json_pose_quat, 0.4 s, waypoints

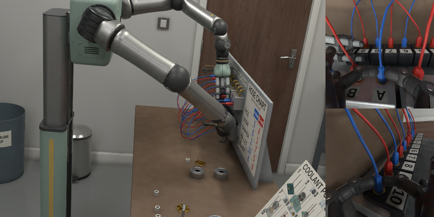R 639 32 84, 12 87 -48, 0 48 88, 8, tips 0 -16 127, 23 87 141, 0 10 129, -23 78 145. L 632 131 223, 11 -13 -99, 11 99 -12, 7, tips 0 15 130, 23 -78 145, 0 -9 131, -23 -77 145. Base. Camera 266 -1769 818, 5 94 -34, 100 -1 9
{"right": {"position": [0.639, 0.032, 0.084], "rotation": [0.054, 0.031, 0.860, 0.507], "gripper": 0.008, "thumb": [0.000, -0.016, 0.127], "index": [0.023, 0.087, 0.141], "middle": [0.000, 0.010, 0.129], "ring": [-0.023, 0.078, 0.145]}, "left": {"position": [0.632, 0.131, 0.223], "rotation": [0.057, 0.051, 0.995, -0.061], "gripper": 0.007, "thumb": [0.000, 0.015, 0.130], "index": [0.023, -0.078, 0.145], "middle": [0.000, -0.009, 0.131], "ring": [-0.023, -0.077, 0.145]}, "base": [0.000, 0.000, 0.000]}

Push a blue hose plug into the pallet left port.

{"right": {"position": [0.641, 0.030, 0.084], "rotation": [0.059, 0.033, 0.860, 0.507], "gripper": 0.000, "thumb": [0.000, -0.001, 0.119], "middle": [0.000, -0.015, 0.111]}, "left": {"position": [0.634, 0.129, 0.223], "rotation": [0.062, 0.055, 0.995, -0.063], "gripper": 0.000, "thumb": [0.000, -0.004, 0.115], "middle": [0.000, 0.018, 0.107], "ring": [-0.023, -0.078, 0.145]}}
